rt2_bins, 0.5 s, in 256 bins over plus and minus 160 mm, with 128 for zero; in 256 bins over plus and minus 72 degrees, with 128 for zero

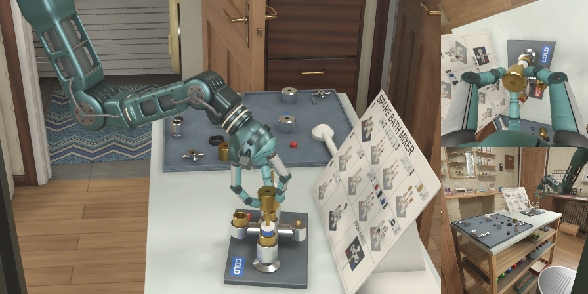R 537 -241 188, 29 -11 -95, -73 62 -29, 37, tips 0 -26 152, 23 13 152, -23 13 151. Base. Camera 390 -1432 956, 4 87 -48, 100 -5 -1

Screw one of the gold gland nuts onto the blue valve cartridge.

0 128 127 120 129 133 128 218 128 128 128 128 128 129 128 128 128 128 128 128
